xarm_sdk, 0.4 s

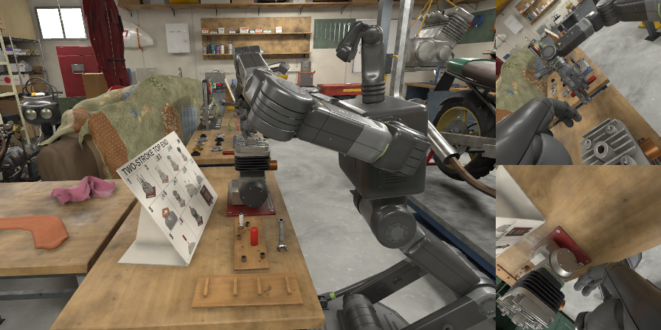R 413 -304 244, -26 97 0, 2 1 -100, 66, tips 15 6 124, 24 87 125, 6 88 126, -10 40 66, -21 39 59. L 396 -80 328, 0 -16 -99, -8 98 -16, 82, tips 15 2 125, 24 -95 126, 6 -95 125, -10 -40 66, -21 -39 59. Base. Camera 370 893 499, 4 -94 -33, -100 -4 -2
right.set_servo_cartesian([413.2, -303.6, 243.8, -89.9, -1.2, 15.1])
right.set_gripper_position(586)
right.move_thumb(15.2, 6.1, 124.5)
right.move_index(23.5, 86.9, 125.3)
right.move_middle(6.2, 87.6, 125.5)
right.move_ring(-9.6, 40.4, 65.7)
right.move_little(-21.1, 38.8, 59.1)
left.set_servo_cartesian([395.7, -79.9, 328.0, -171.0, -0.5, -175.7])
left.set_gripper_position(724)
left.move_thumb(14.9, 1.6, 124.5)
left.move_index(23.6, -95.1, 125.8)
left.move_middle(6.2, -95.2, 125.1)
left.move_ring(-9.6, -40.0, 65.9)
left.move_little(-21.2, -38.8, 59.3)
base.move(0.0, 0.0, 0.0)

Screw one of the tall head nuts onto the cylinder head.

right.set_servo_cartesian([412.7, -302.1, 244.3, -89.9, -1.2, 15.1])
right.set_gripper_position(587)
right.move_thumb(14.5, 5.6, 124.7)
right.move_middle(6.2, 87.9, 125.5)
right.move_ring(-9.7, 40.1, 64.9)
right.move_little(-20.8, 38.8, 59.1)
left.set_servo_cartesian([395.2, -78.3, 328.2, -171.0, -0.4, -175.7])
left.move_index(23.6, -95.2, 125.8)
left.move_middle(6.3, -95.0, 125.1)
left.move_ring(-9.6, -40.1, 65.3)
left.move_little(-21.0, -38.9, 59.3)
base.move(0.4, -4.9, 0.0)
